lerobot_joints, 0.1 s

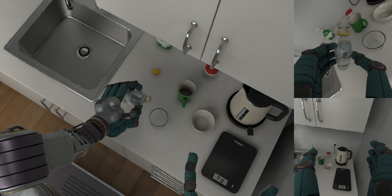R joints 77 8 5 141 102 77 -87, 496 -548 1338, 100 6 -7, 7 -99 11, 202, tips 0 -119 232, 37 116 235, 0 116 235, -37 116 235. L joints -66 65 -32 132 31 -44 61, 648 -111 1055, 82 -7 -57, -46 -69 -57, 54, tips 0 44 231, 37 -33 234, 0 -38 234, -37 -38 235. Torso joints 242. Camera 282 -402 2330, 29 18 -94, 52 -86 0
{"right_j1.pos": 76.7, "right_j2.pos": 8.0, "right_j3.pos": 5.4, "right_j4.pos": 141.4, "right_j5.pos": 101.7, "right_j6.pos": 76.7, "right_j7.pos": -86.9, "right_grip.pos": 100, "right_thumb_x.pos": 0.0, "right_thumb_y.pos": -119.0, "right_thumb_z.pos": 232.1, "right_index_x.pos": 36.8, "right_index_y.pos": 116.3, "right_index_z.pos": 234.7, "right_middle_x.pos": 0.0, "right_middle_y.pos": 116.3, "right_middle_z.pos": 234.7, "right_ring_x.pos": -36.8, "right_ring_y.pos": 116.3, "right_ring_z.pos": 234.7, "left_j1.pos": -65.8, "left_j2.pos": 65.0, "left_j3.pos": -32.3, "left_j4.pos": 132.1, "left_j5.pos": 30.8, "left_j6.pos": -43.8, "left_j7.pos": 60.8, "left_grip.pos": 27, "left_thumb_x.pos": 0.0, "left_thumb_y.pos": 43.7, "left_thumb_z.pos": 230.7, "left_index_x.pos": 36.8, "left_index_y.pos": -32.6, "left_index_z.pos": 233.7, "left_middle_x.pos": 0.0, "left_middle_y.pos": -38.4, "left_middle_z.pos": 234.3, "left_ring_x.pos": -36.8, "left_ring_y.pos": -38.4, "left_ring_z.pos": 234.7, "t1.pos": 241.8}

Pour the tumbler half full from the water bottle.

{"right_j1.pos": 76.7, "right_j2.pos": 8.0, "right_j3.pos": 5.4, "right_j4.pos": 141.4, "right_j5.pos": 101.7, "right_j6.pos": 76.6, "right_j7.pos": -86.9, "right_grip.pos": 100, "right_thumb_x.pos": 0.0, "right_thumb_y.pos": -119.0, "right_thumb_z.pos": 232.1, "right_index_x.pos": 36.8, "right_index_y.pos": 116.3, "right_index_z.pos": 234.7, "right_middle_x.pos": 0.0, "right_middle_y.pos": 116.3, "right_middle_z.pos": 234.7, "right_ring_x.pos": -36.8, "right_ring_y.pos": 116.3, "right_ring_z.pos": 234.7, "left_j1.pos": -66.9, "left_j2.pos": 65.3, "left_j3.pos": -32.7, "left_j4.pos": 132.0, "left_j5.pos": 32.5, "left_j6.pos": -42.8, "left_j7.pos": 59.9, "left_grip.pos": 19, "left_thumb_x.pos": 0.0, "left_thumb_y.pos": 25.8, "left_thumb_z.pos": 225.8, "left_index_x.pos": 36.9, "left_index_y.pos": -23.6, "left_index_z.pos": 231.1, "left_middle_x.pos": 0.0, "left_middle_y.pos": -28.1, "left_middle_z.pos": 232.1, "left_ring_x.pos": -36.9, "left_ring_y.pos": -28.2, "left_ring_z.pos": 232.2, "t1.pos": 241.9}
